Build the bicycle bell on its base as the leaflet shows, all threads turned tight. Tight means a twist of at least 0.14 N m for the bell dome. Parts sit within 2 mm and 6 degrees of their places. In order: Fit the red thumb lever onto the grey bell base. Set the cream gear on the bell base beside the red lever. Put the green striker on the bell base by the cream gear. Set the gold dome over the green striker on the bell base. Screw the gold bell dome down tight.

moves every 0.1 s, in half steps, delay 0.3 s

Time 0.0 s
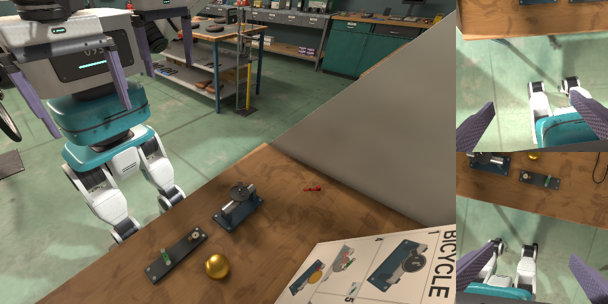C539 R435553345500600500436500423128e372499304 L461549409500600500436500423128e499495473

hold
B505500495
B518500482
B534499466
B546498454
R502502493 B551498449
B548498452
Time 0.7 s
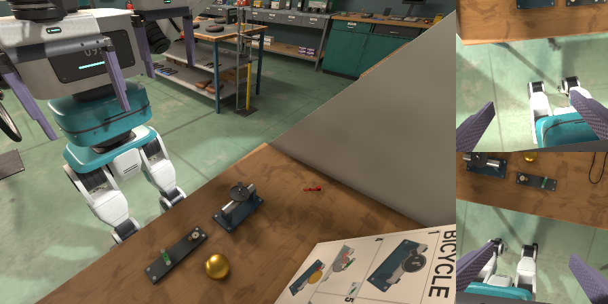C539 R435553338501600499432500427128e372499301 L465549401500600499432500427128e506495462

B538498461
B523499476
hold
R498498507
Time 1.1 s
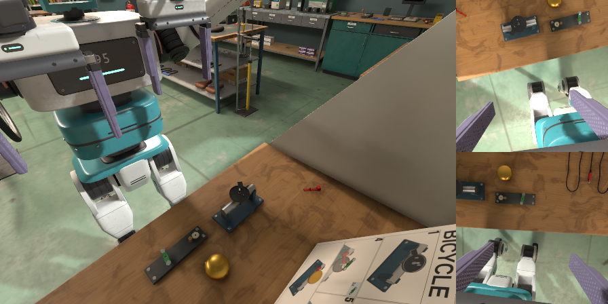C539 R438553318500600500423500436128e369499292 L475549377500600500423500436128e522495436

hold
hold
hold
hold
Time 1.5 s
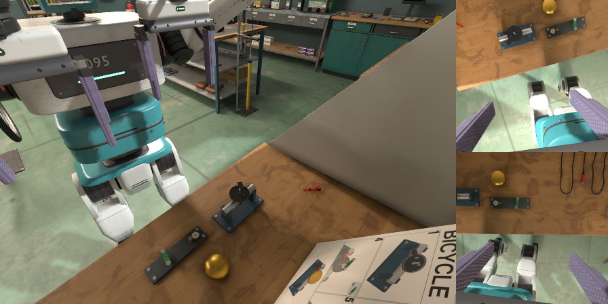C539 R437553315500600500421500438128e368499288 L476549373500600500421500438128e527495426

hold
L514510498499496499460
L534522496497490497460
L561538493494482497460
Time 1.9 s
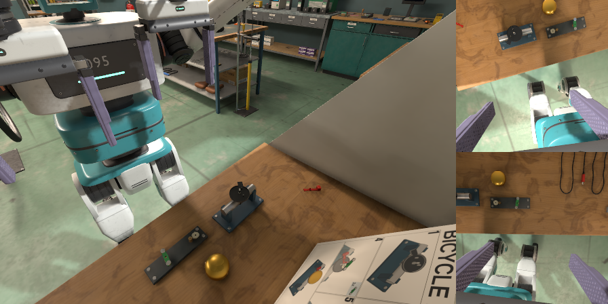C539 R437553315500600500421500438128e368499289 L476549373500600500421500438128e527495427

L584554492493476495500
L600564491493472493460
L604566490493472490460e517546546
L604566490493472490460
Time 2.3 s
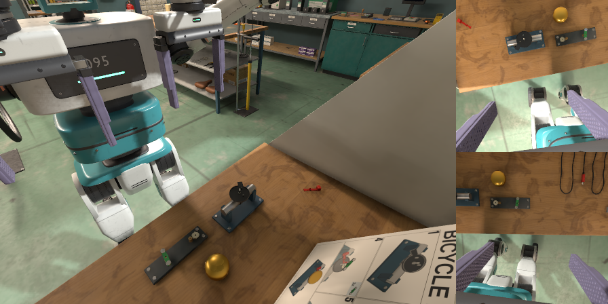C539 R437553315500600500421500438128e368499289 L486555372502600497428499431110e529500431

L604566490493470490470
L604568490493470490500
L604568490492470488500
L602568491494470487500
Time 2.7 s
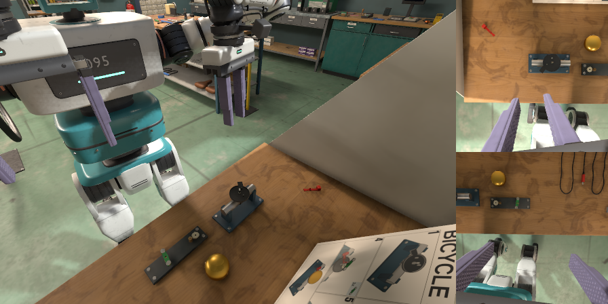C539 R437553315500600500421500438128e368499289 L508570370509599494444500417032e534511440

L602568491496472487500
L601570490498472489500e506522500
L601572490495472488500e505520493
L601572490495472488500e505516485
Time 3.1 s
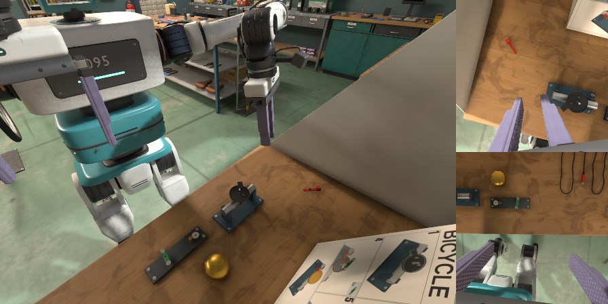C539 R437553315500600500421500438128e368499289 L534587368519598493466500406030e536522446

L600574491498472489500
L595576492498472489500
L591576493498474489500
L575570494499480490500
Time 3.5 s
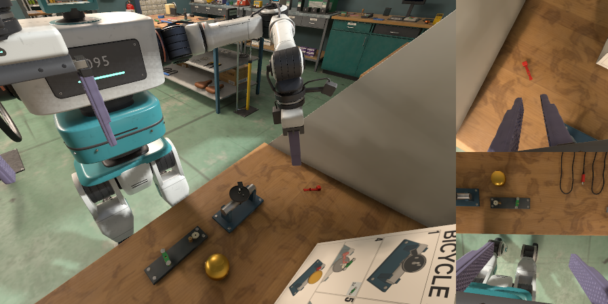C539 R437553315500600500421500438128e368499289 L553601366526597496485500401030e537525444

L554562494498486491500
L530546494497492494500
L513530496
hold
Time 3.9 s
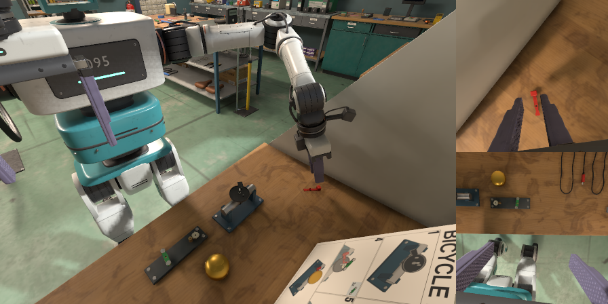C539 R437553315500600500421500438128e368499289 L571619366533594501503500400030e539531435

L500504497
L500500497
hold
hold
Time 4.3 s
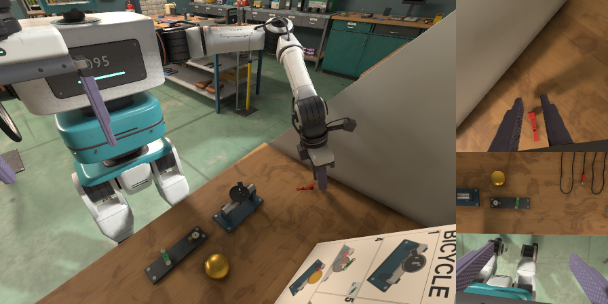C539 R437553315500600500421500438128e368499289 L573623365534594501504500400030e539533434

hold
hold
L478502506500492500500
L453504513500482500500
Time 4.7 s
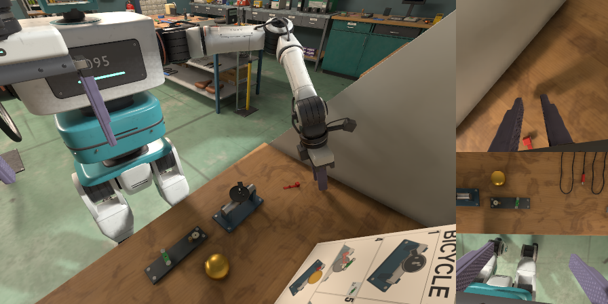C539 R437553315500600500421500438128e368499289 L573623365534594501504500400030e539533434

L433510518500476500500
L425516519500474500500
L448522512501482501500
L480526505e501502489
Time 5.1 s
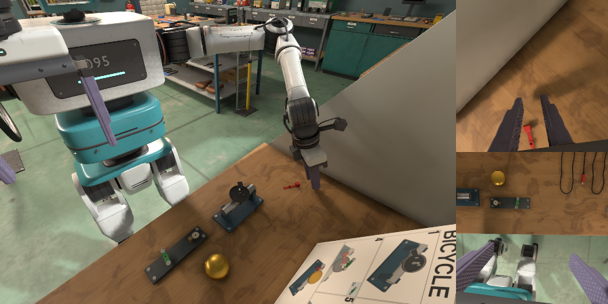C539 R437553315500600500421500438128e368499289 L566624367534594504513499401030e539533434

L497518503
L500506500
hold
L500500500500500500479
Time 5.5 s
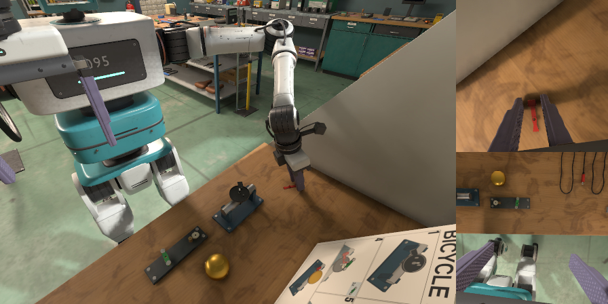C539 R437553315500600500421500438128e368499289 L557628369533594508523500403030e539534432

hold
hold
hold
hold
hold
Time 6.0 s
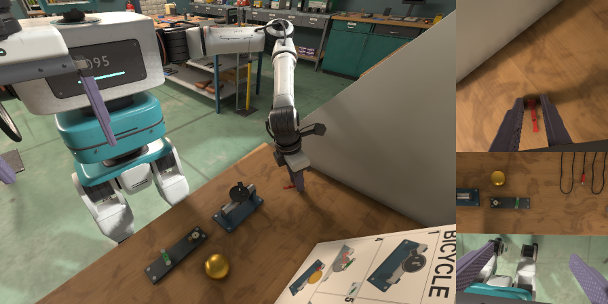C539 R437553315500600500421500438128e368499289 L557629369533594508523500403018e539534432

L500500500500500500495
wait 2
L497482500500498500500
L490460498500492500500
L466438493500468500500
L440426484500444500500
L419426479501426501500
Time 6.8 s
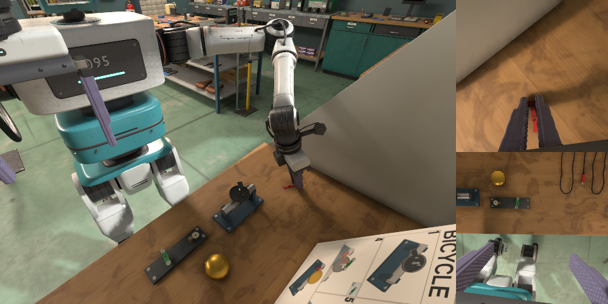C539 R437553315500600500421500438128e368499289 L557627369533594508524500403013e539533432

L408434478501418501500e490470426
L402444478501414501500e487474429
L399452475500410500500e485482436
L397464472500408500500e483488440
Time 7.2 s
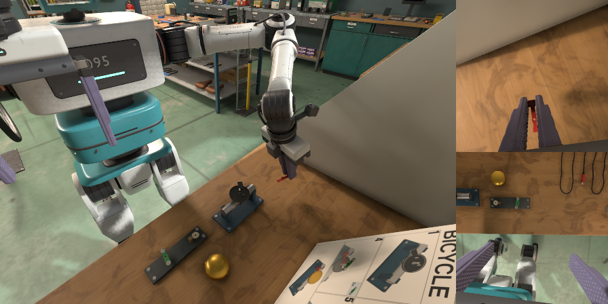C539 R437553315500600500421500438128e368499289 L543611366526594521564500423013e538526421

L399476472501410501500e486494451
L416504476501426501500e490506466
L439530483500446500500
L468538491499470501500
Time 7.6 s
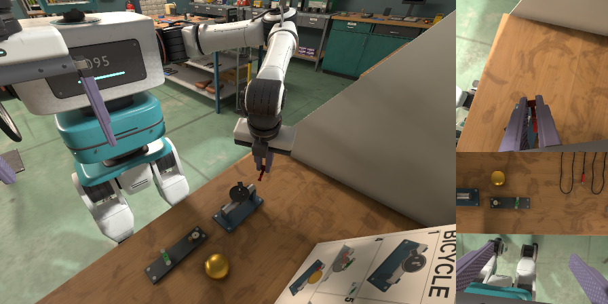C539 R437553315500600500421500438128e368499289 L523602361510594533596500472013e535524410

L490530495
L500518500500498500500
hold
hold
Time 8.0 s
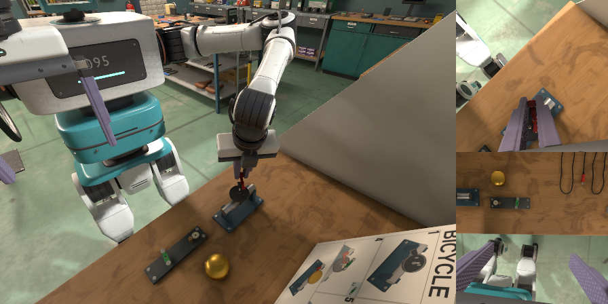C539 R437553315500600500421500438128e368499289 L510605357495594534599500513013e534526404

hold
L500502500497502500500
L500504500
L500506500
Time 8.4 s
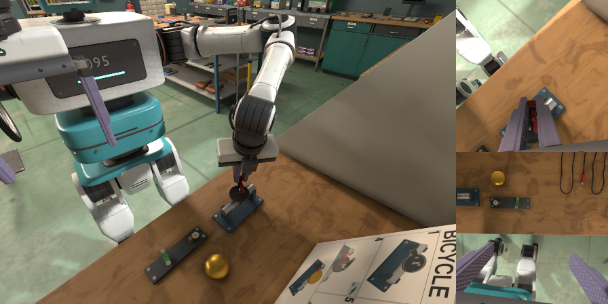C539 R437553315500600500421500438128e368499289 L510608357495594534599500514013e534527404

L500508500
L500510500
L501512499
L501512499
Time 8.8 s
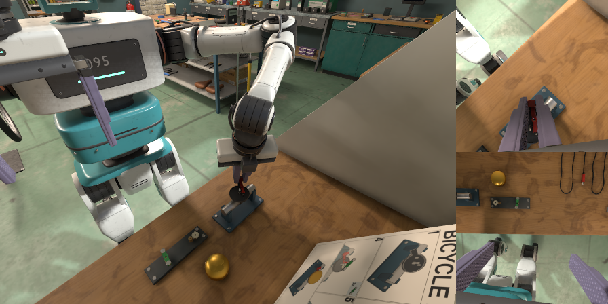C539 R437553315500600500421500438128e368499289 L510609357495594533599500514013e534528404

hold
hold
hold
L500500497500500500511
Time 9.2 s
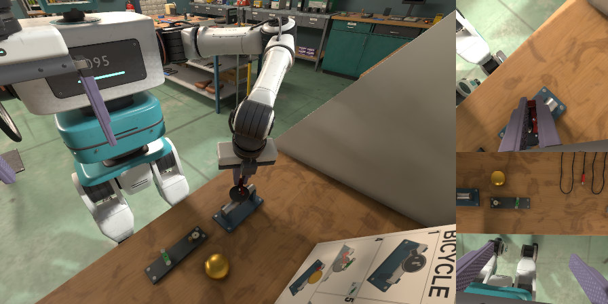C539 R437553315500600500421500438128e368499289 L510611357495594534599501514013e534529404

hold
hold
hold
hold
hold
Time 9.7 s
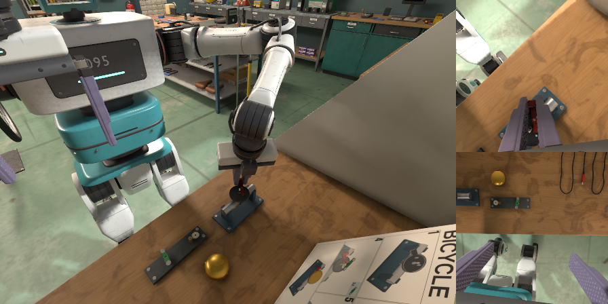C539 R437553315500600500421500438128e368499289 L510611357495594534599501514013e534529404

L500490500
L501474501
L492460491496512498500
L473450470490530498500
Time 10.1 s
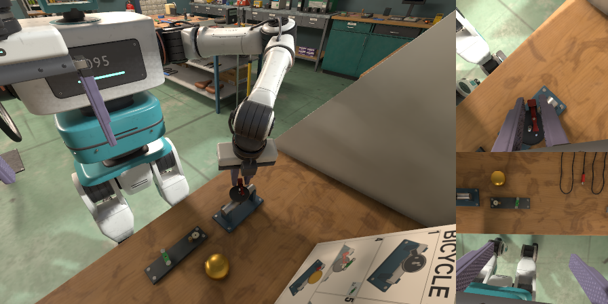C539 R437553315500600500421500438128e368499289 L510610356495594534599500514024e534528404

L456460448484550501510
L441486432480566505500
L433512423478574506500e474500448
L429530421477574507500e476508452
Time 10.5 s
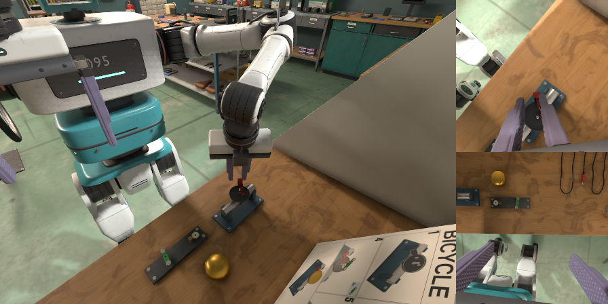C539 R437553315500600500421500438128e368499289 L506601352501596529600500498024e533525403

L432542424478572512500
L434556430481566515500
L446566443485554513500
L464570463490536509500
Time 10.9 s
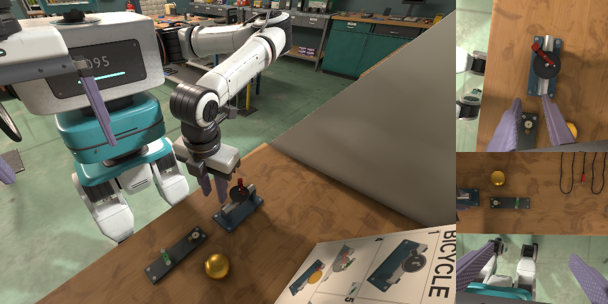C539 R437553315500600500421500438128e368499289 L491605335507599510584500446034e528524392

L481560479494520505500
L492540491
L499522499
L500510500500500500500
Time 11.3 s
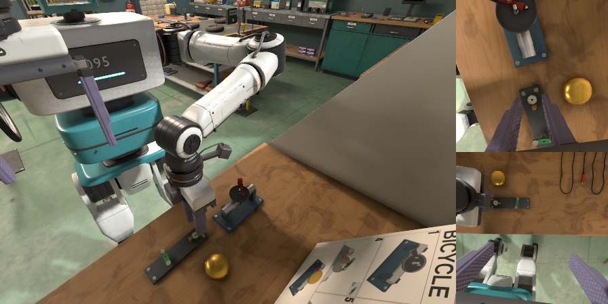C539 R437553315500600500421500438128e368499289 L481619325501600500560500420034e524534384

hold
hold
hold
L499502501500490500500
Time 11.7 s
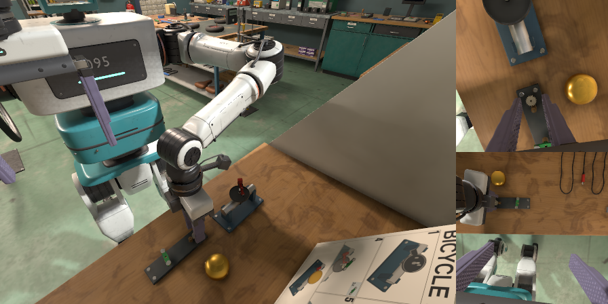C539 R437553315500600500421500438128e368499289 L481623324500600500558500418034e523537383

L499506501500480500500
L497514500500476500500
L497518500501478501500
L497516500501486501500
L499510501
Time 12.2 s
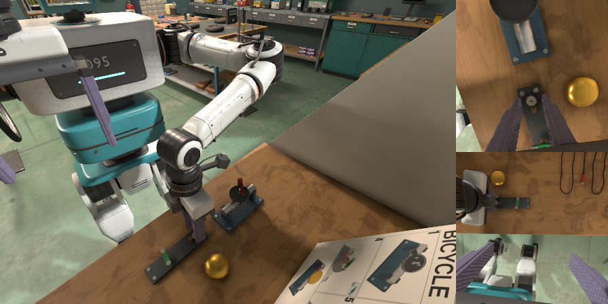C539 R437553315500600500421500438128e368499289 L480623324500600500564500423034e523537383

hold
hold
L500500500500500500478
hold
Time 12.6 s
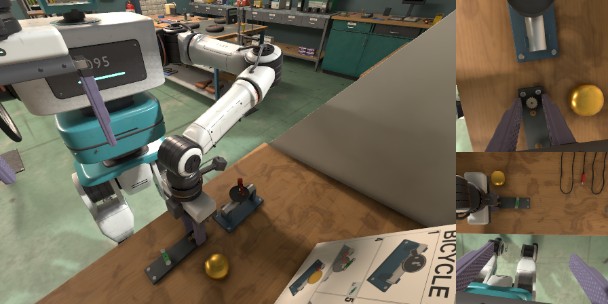C539 R437553315500600500421500438128e368499289 L480627324500600500572500430034e523539383

hold
hold
hold
hold
L500500500500500500494
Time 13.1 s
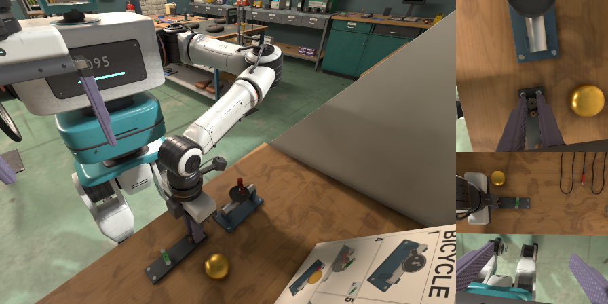C539 R437553315500600500421500438128e368499289 L480627324500600500572500430017e523539383

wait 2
L500484500
L503466500500504500500
L515448508500524500500
L532436520500550500500
L544434528500570500500
L552444534500582500500e529470550
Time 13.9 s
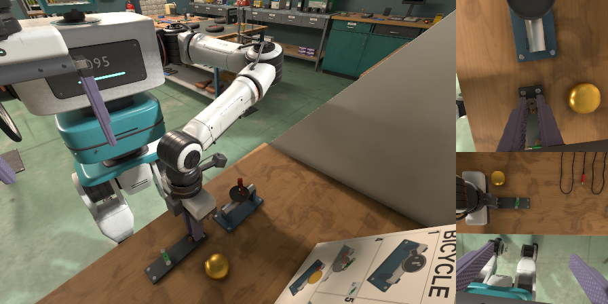C539 R437553315500600500421500438128e368499289 L480623324500600500571500430017e523538383

L556454535501588499500e528472555
L556462535501590499500
L558468537501592499500
L559472536501594499500
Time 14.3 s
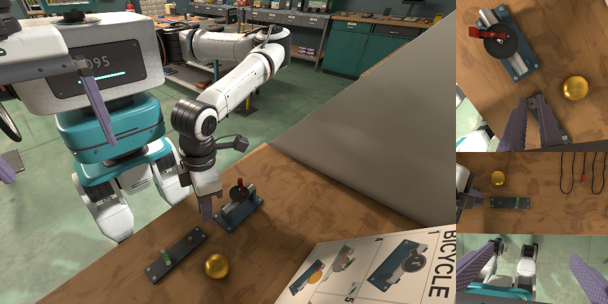C539 R437553315500600500421500438128e368499289 L491608331500600499522499402017e531529396

L558480534501592499500
L554492532501588499500
L543514526500570500500
L529532517500546500500
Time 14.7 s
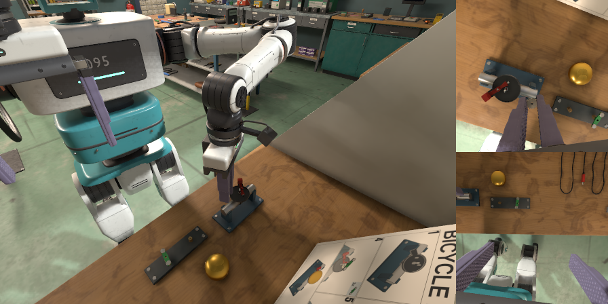C539 R437553315500600500421500438128e368499289 L503602339500600499454499411017e535528408

L514534509501524499500
L504526502e501506501
L500514500e499498496
hold
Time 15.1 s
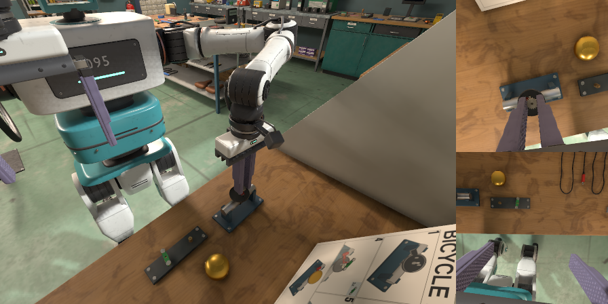C539 R437553315500600500421500438128e368499289 L511604344500600500421499439017e537531414

hold
L499502499
L499504499
L500508500
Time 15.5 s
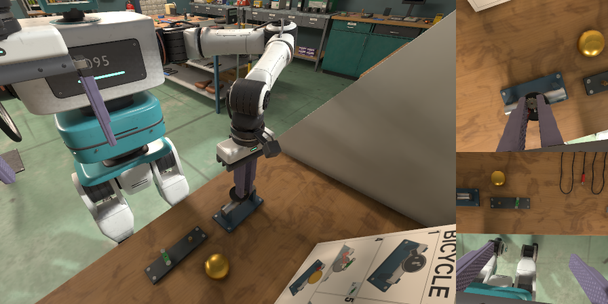C539 R437553315500600500421500438128e368499289 L511608344500600500419500442017e537531414

L500508500
L500510500
L500512500
L500508500
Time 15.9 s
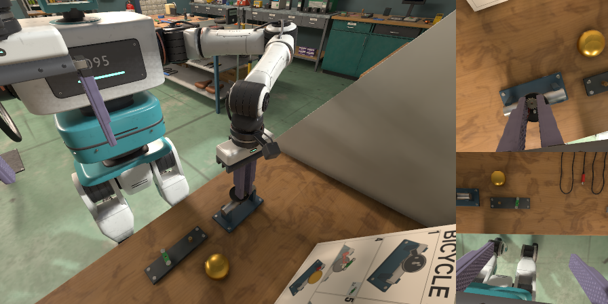C539 R437553315500600500421500438128e368499289 L511609344500600500419500442017e537532414

hold
hold
L500500500499500501510
L500500500499500501508
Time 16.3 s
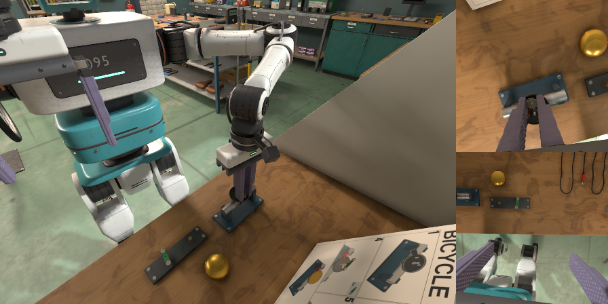C539 R437553315500600500421500438128e368499289 L511611344500600500419500441017e537533413

hold
hold
hold
hold
L500492500
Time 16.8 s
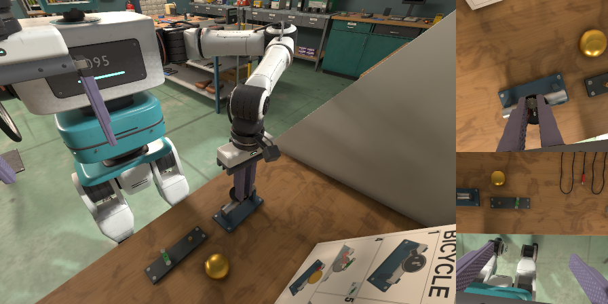C539 R437553315500600500421500438128e368499289 L511611344500600499419499441026e537533414

L500476500
L489460491500488500500
L467448476500468500500
L444458459500446500535
L428482447501430499500
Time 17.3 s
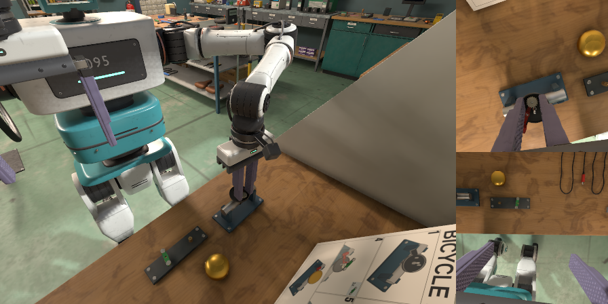C539 R437553315500600500421500438128e368499289 L511608344500600499419499441025e537532414

L420504438500422500500e463492412
L418516436499420501500e458494414
L418524439499420501500
L418528439499420501500
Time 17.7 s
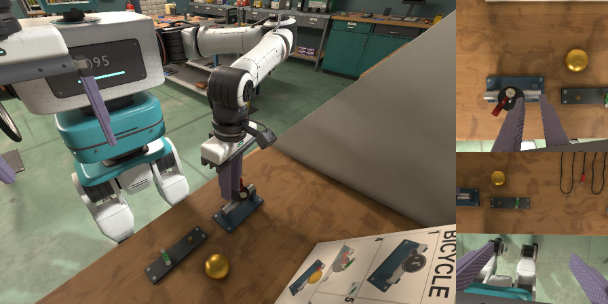C539 R437553315500600500421500438128e368499289 L500601336500600500446500416025e534528403

L421534439499422501500
L424540442499424501500
L432544448499432501500
L446544458499446501500
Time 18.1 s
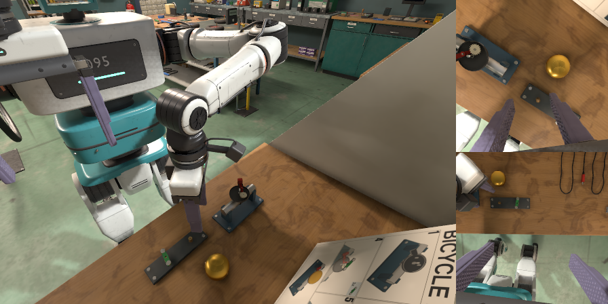C539 R437553315500600500421500438128e368499289 L482605322500600500503500400060e523528384

L463540471499464501500
L482532486497482500500
L495518494497494500500
hold
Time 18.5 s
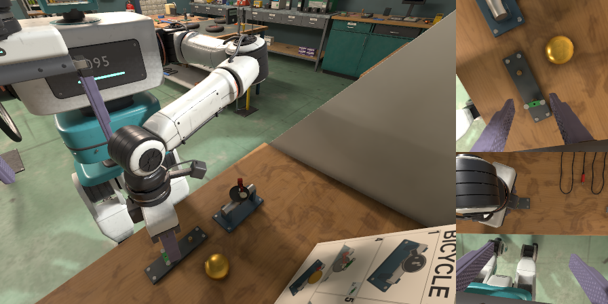C539 R437553315500600500421500438128e368499289 L468614310500600500551500414060e511533370

L501502501
hold
hold
hold
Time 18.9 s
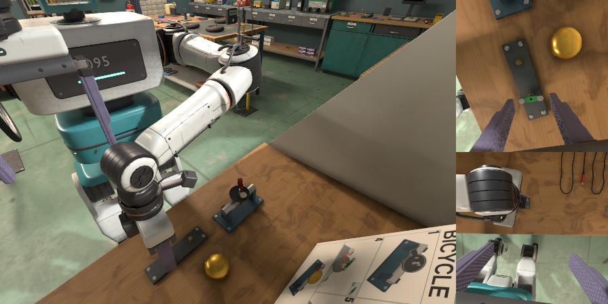C539 R437553315500600500421500438128e368499289 L465619308500600499558500419060e509536368

L497506500
L497512500501500499500
L499518501
L500520500
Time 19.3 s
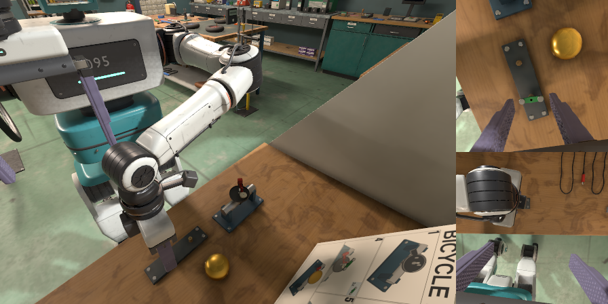C539 R437553315500600500421500438128e368499289 L465619309500600499558500418060e509536369

L500518500
L499512499
hold
hold
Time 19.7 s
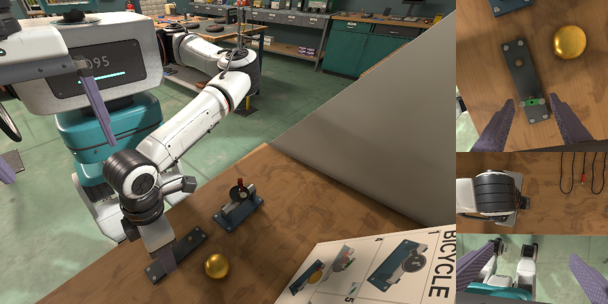C539 R437553315500600500421500438128e368499289 L465623309500600500558500418060e508538368

L500500500500500500479
hold
hold
hold
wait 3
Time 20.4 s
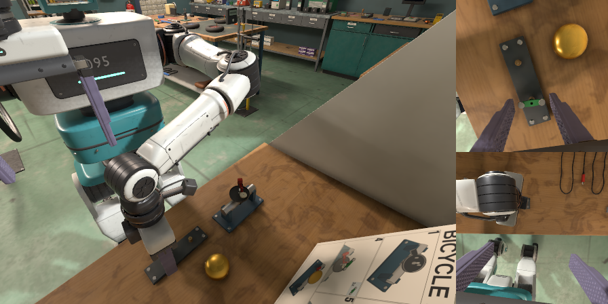C539 R437553315500600500421500438128e368499289 L465624309500600500558500418060e508539368

L500500500500500500493
L500500500500500500504
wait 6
L501484501
L504468504500504500500
L522450518500520500500
L543440536500538500500
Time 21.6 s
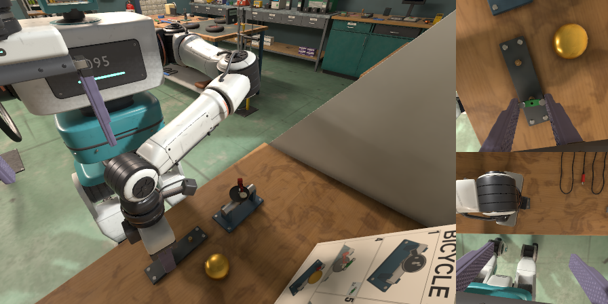C539 R437553315500600500421500438128e368499289 L465624309500600500558500418044e508539368

L560442551501554501500
L569452559503562500500
L575462562501566499500
L575466565501568499500e555476579
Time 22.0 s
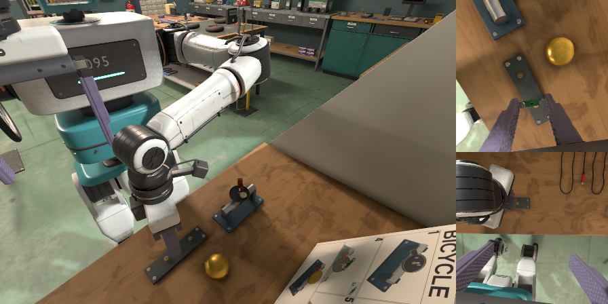C539 R437553315500600500421500438128e368499289 L471613314500600499540499408044e514533373

L576472566501570499500
L576478566503570500500
L576484563503570500500
L575492562501568499500
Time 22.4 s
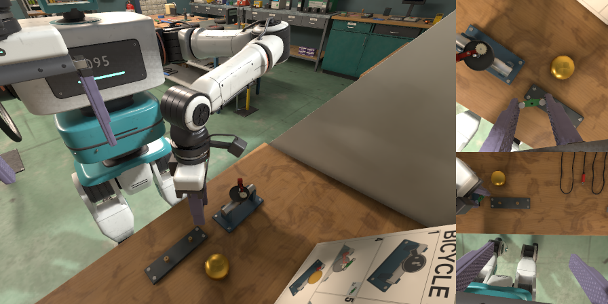C539 R437553315500600500421500438128e368499289 L487604328500600499490499400044e527528389

L564502553501558499500
L547512541501544499500
L527518524501526499500
L511520509500512500500
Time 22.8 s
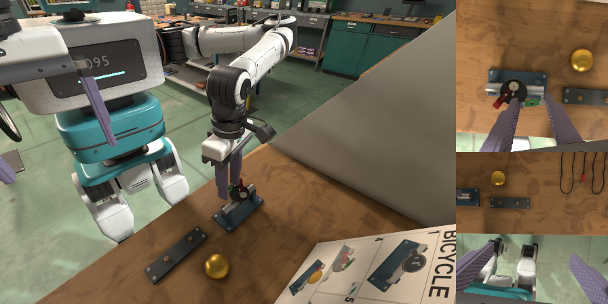C539 R437553315500600500421500438128e368499289 L504601342500600499443499418044e535528408

L504512502
hold
hold
hold
